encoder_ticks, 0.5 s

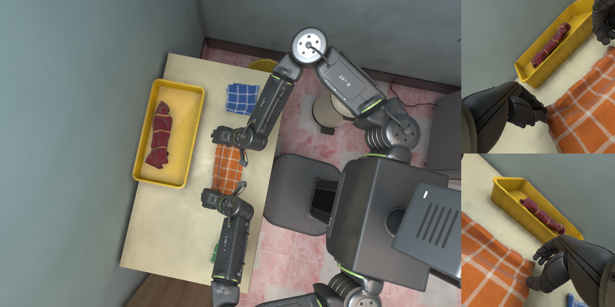R joints 91 39 -115 116 39 -66 95, 502 -110 44, 0 0 -100, 100 1 0, 31, tips 12 17 104, 19 61 106, 3 60 105, -11 61 103, -23 62 92. L joints 98 31 -122 118 42 -67 106, 488 83 51, 0 0 -100, -100 -1 0, 0, tips 13 -36 105, 19 -44 106, 6 -42 105, -10 -38 102, -23 -40 92. Torso joints 666. Base. Camera 443 -5 995, 2 -7 -100, -96 -27 0
3082,2489,739,3370,2491,1300,3133,31,12,17,104,19,61,106,3,60,105,-11,61,103,-23,62,92,3163,2401,657,3390,2521,1290,3250,0,13,-36,105,19,-44,106,6,-42,105,-10,-38,102,-23,-40,92,666,0,0,2048

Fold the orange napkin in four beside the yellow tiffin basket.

3090,2470,727,3354,2496,1310,3142,30,13,18,105,18,61,106,3,60,105,-11,61,102,-23,62,92,3174,2398,649,3392,2527,1296,3255,0,16,-68,88,16,-25,98,4,-33,100,-10,-38,102,-24,-40,92,664,0,0,2048
